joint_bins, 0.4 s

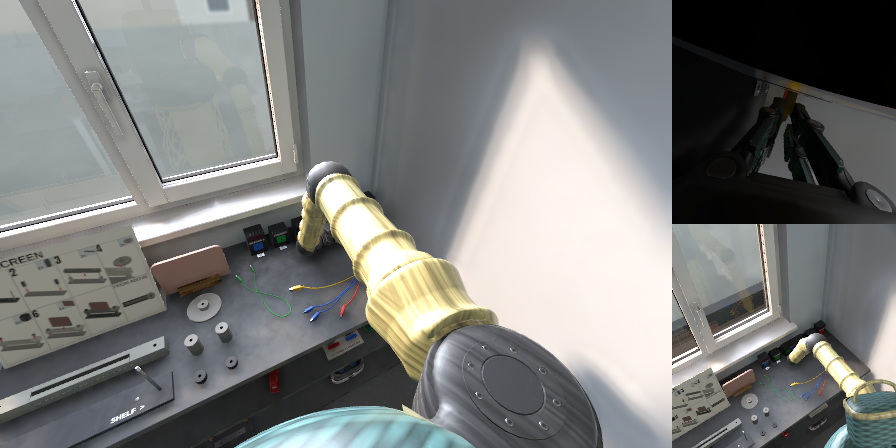R joints 86 27 6 62 -110 -84 64, 731 -760 43, -11 -99 -2, 1 -2 100, 12. Torso joints 747. Camera 111 -60 844, 54 -53 -66, -70 -72 0

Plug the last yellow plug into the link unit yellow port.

137 125 126 139 130 124 130 63 128
